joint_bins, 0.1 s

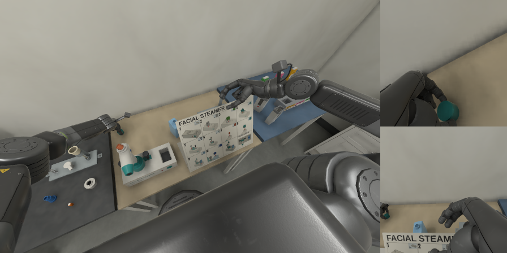R joints 108 108 -108 132 97 -38 45, 344 -305 345, 12 70 -71, 98 -17 0, 44, tips 15 17 125, 24 76 126, 7 76 125, -10 40 66, -21 39 59. L joints 75 17 -123 49 57 -35 81, 639 205 23, -1 0 -100, -97 -25 1, 19, tips 15 -21 125, 15 -68 125, 7 -43 74, -10 -40 66, -22 -39 59. Torso joints 369. Base. Head -23 54. Camera 60 -30 691, 53 -23 -81, -39 -92 0

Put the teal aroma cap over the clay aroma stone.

128 128 128 128 128 128 128 118 128 128 128 128 128 128 128 128 128 128 128 128 128 128 128 128 128 128 128 128 128 128 3 129 118 123 130 137 123 128 128 127 128 128 127 128 128 127 128 128 128 128 128 128
